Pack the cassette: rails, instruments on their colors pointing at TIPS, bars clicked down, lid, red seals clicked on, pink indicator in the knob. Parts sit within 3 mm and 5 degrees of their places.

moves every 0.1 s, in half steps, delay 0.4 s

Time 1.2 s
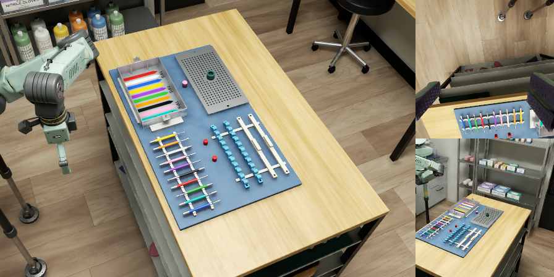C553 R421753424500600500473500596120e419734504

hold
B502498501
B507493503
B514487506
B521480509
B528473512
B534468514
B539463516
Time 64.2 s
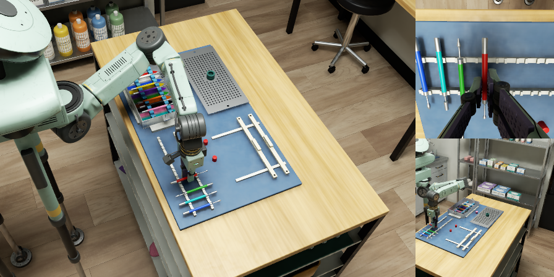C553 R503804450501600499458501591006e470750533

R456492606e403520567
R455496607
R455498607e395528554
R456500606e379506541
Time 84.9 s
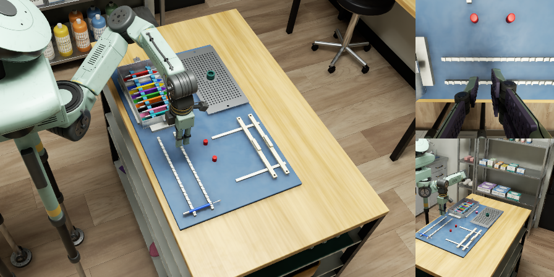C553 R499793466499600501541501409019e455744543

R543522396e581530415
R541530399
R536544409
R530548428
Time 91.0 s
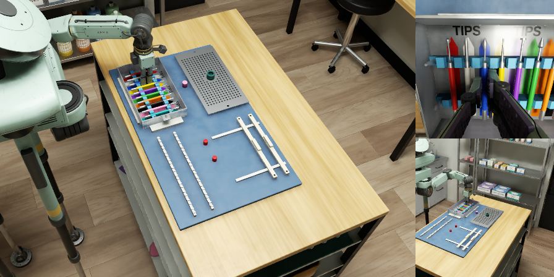C553 R460814555500600500542500409006e371767556

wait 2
R501486498
R504468498
R514444490500494500500
R531430480500486500500e538448505
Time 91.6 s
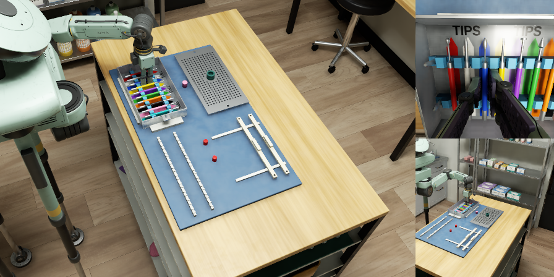C553 R460814555500600500542500409011e371768556

R556436461499476502500e562436509
R578452447500466500500e582438511
R590470436500460500500e595446510
R594482434500458500500e599450505
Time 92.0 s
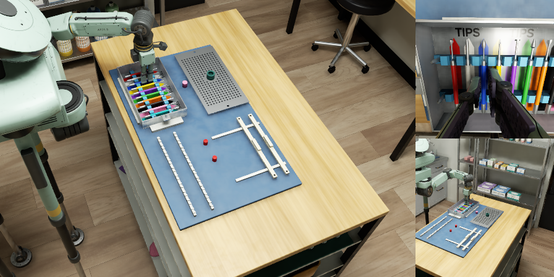C553 R463804553500600500546500411011e375762556

R597492431500456500500e604454501
R597496431501456498513
R597500433499456497500e611496501
R597502433499458497500
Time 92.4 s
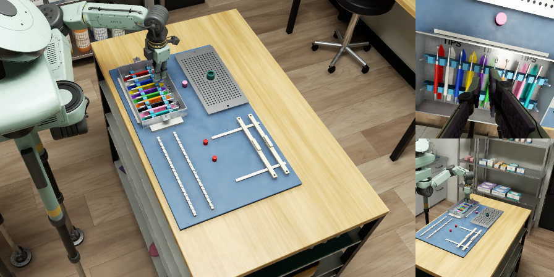C553 R478797543499600500565501424011e394750558

R598504432498456499500e616510490
R597502431500456500500e617508481
R595504432500458500500e609504473
R598504432501458498500e605492461
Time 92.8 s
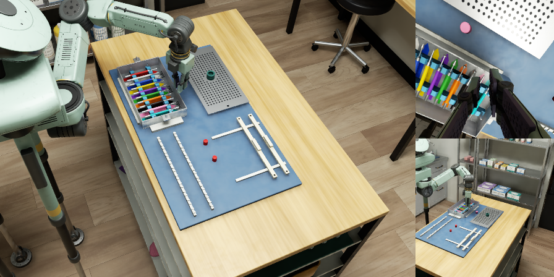C553 R498796529499600500585501447020e416746558

R597506433501456498500
R597506433499456497500e602516454
R598510432499456497500e601522448
R598512432499456497500
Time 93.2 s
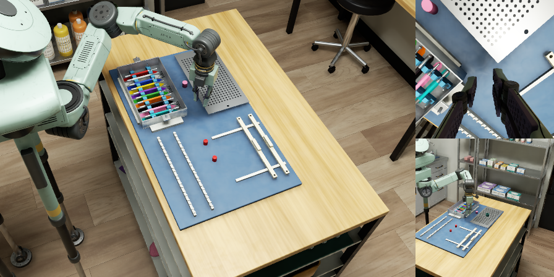C553 R520797513498600500598502479024e440746552

R594514434501458498500
R594518434501458498500
R590526440501460498500e577512424
R577532449501466498500e562514431
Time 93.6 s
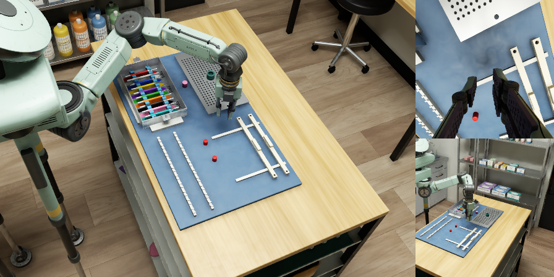C553 R540798499499600499600501510024e461748540

R553530466499476497500
R529528483499488497500
R511518498
hold
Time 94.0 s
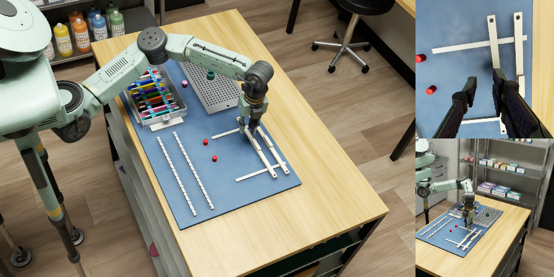C553 R556802488498600500594502534024e478751525

R499500502501500498500
R499500502
hold
R500502500
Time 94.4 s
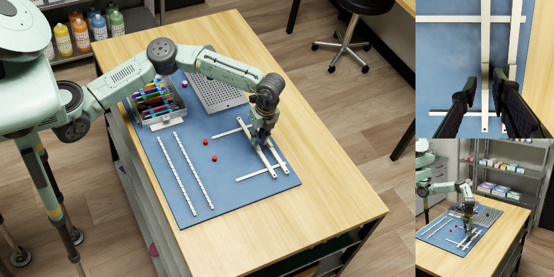C553 R562807484499600499591501542024e481754522

R500510500
R500520500
R502528501
R500526500500500500475
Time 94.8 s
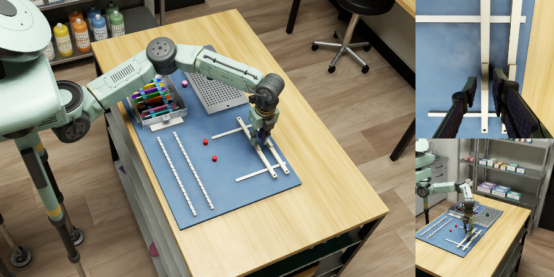C553 R562807484500600500591500542024e480754522

R500518500
R500508500
R500502500
hold
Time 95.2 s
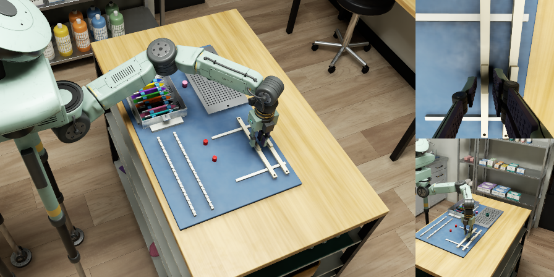C553 R562811484500600500591500542024e481756523

hold
R500488500
R499472502e496480495
R491444506e488466499
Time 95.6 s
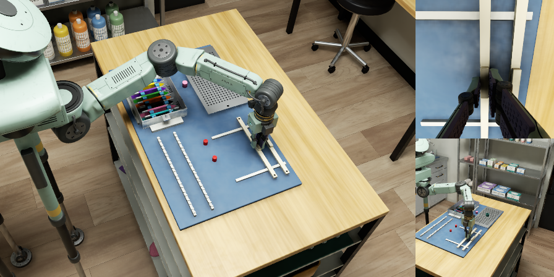C553 R562812484500600500591500542011e481757523

R476424513e480460508
R452420523e461458529
R431430537e443458548
R414450547e428464562
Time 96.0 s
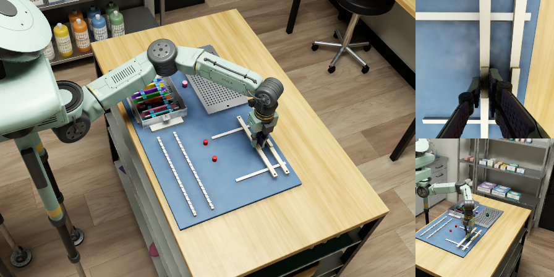C553 R561807485500600500591500542011e480753523

R406468552e417474567
R400484553e417498571
R398494553e418520572
R395500556e413520569
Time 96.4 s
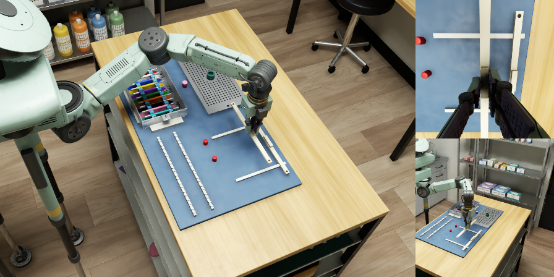C553 R551794490501600500591499542011e468745532

R396502555e406510559
R399502552e403506549
R398504553e400510543
R395504556e396512538
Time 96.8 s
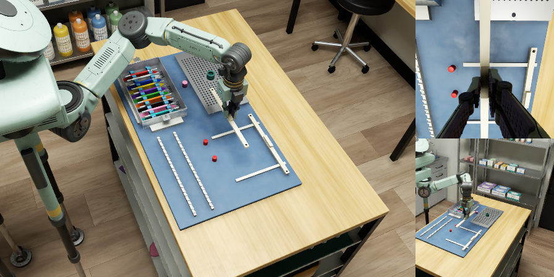C553 R530790501501600500591499542011e450746547

R395504556e388510532
R398506553e386504521
R398510553e383510514
R399510554e387522509
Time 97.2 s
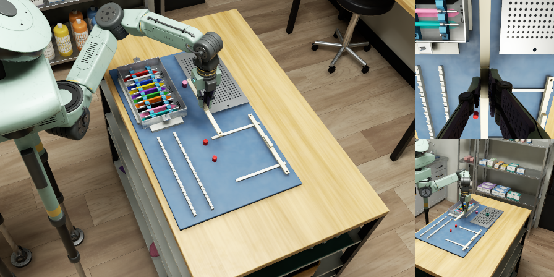C553 R510791512501600500591499542011e429747556

R396512555e383530504
R399516554e384530495
R400522553501500503500e382522484
R408530548e386508472
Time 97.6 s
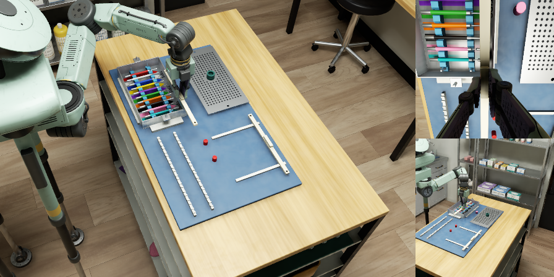C553 R489792522500600500591499542011e405750559

R423536541e399500467
R450534526e434504476
R475528515e468512490
R492516504e491510499
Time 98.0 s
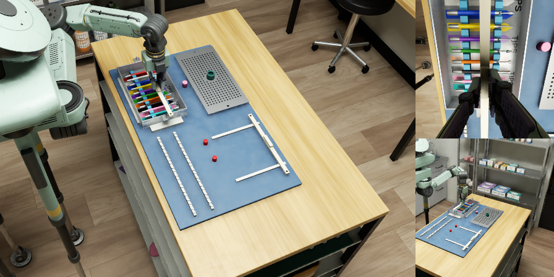C553 R468796533500600500591500542011e381755557

R499506502e497502501
R500500500
hold
R500500500
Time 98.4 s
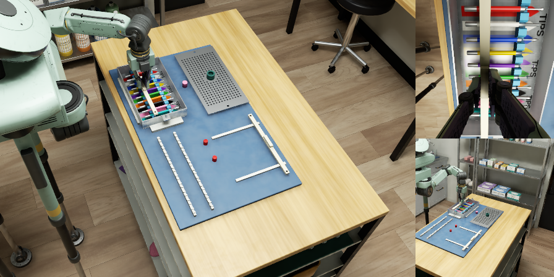C553 R459802538500600500591500542011e372756553

R500508500
R500514500
R500520500
R500520500
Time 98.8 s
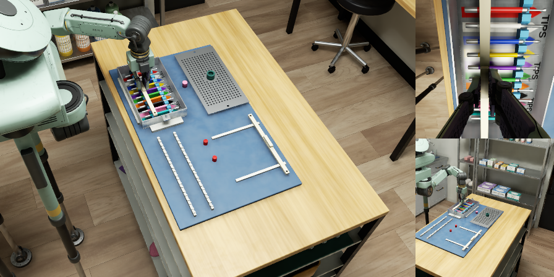C553 R459803538499600500591500542011e372756553

R500520500
R500516500
R500510500
hold
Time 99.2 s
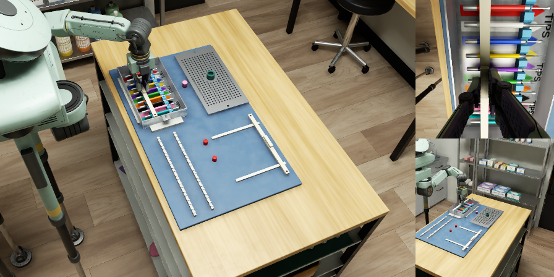C553 R459806538499600500591500542011e372758554

hold
R500508500
R500516500
R500522500
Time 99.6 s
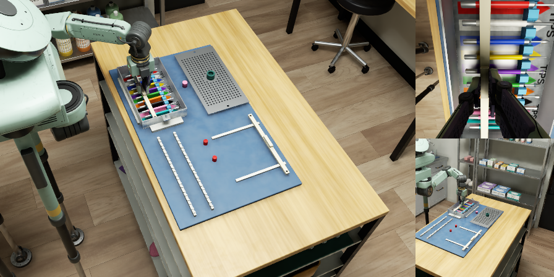C553 R459808538500600500591500542011e371759554

R500528500e497508501
R500528500e498504499
hold
hold
hold
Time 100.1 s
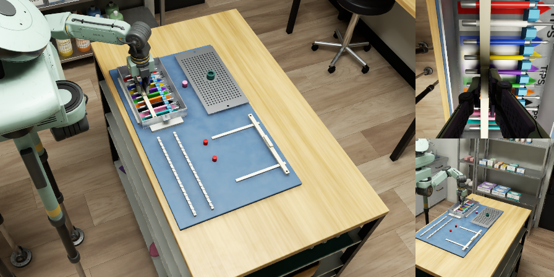C553 R459809538500600500591500542011e371760554

R500520500
R500512500
R500504500
R500498500
R500496500
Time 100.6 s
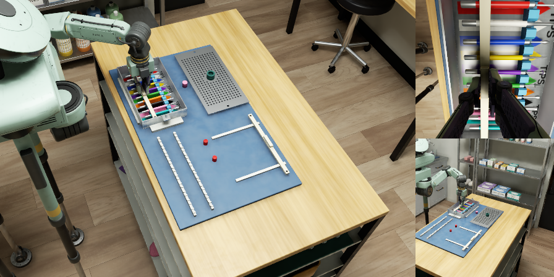C553 R459809538500600500591500542011e371759554

hold
hold
R500496500499500502510
hold
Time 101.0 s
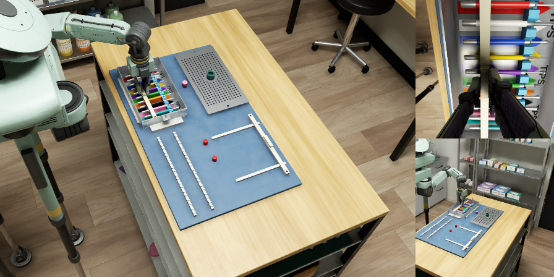C553 R459809538500600500591500542011e371759554

hold
R500500500502500501500
hold
hold
hold
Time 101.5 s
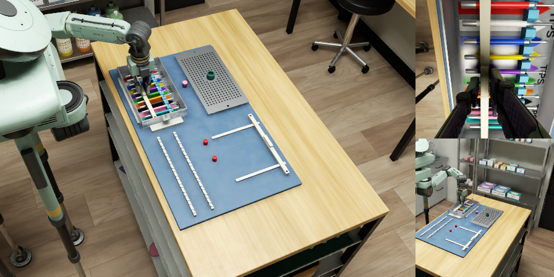C553 R459808538500600500591500542021e371759554

hold
R503488499
R508474496
R529460486
R553452476e562458512
R580456465e589450515
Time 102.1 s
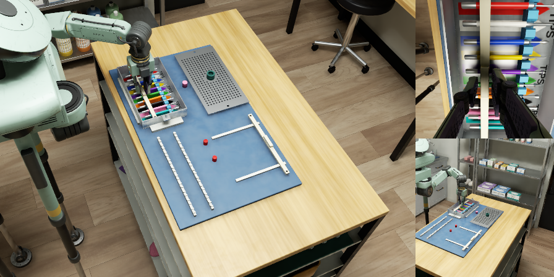C553 R459807538499600501591501542021e372758554

R597468458e606454515
R605482454e616464512
R604492455e616472505
R604496455e615484502
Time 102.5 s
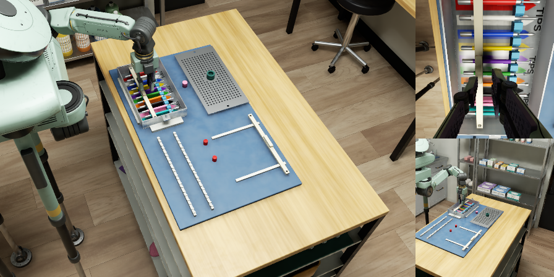C553 R466799535499600501591501542021e383751556

R605498454499500497504e623514505
R606502452
R605504454
R607502455
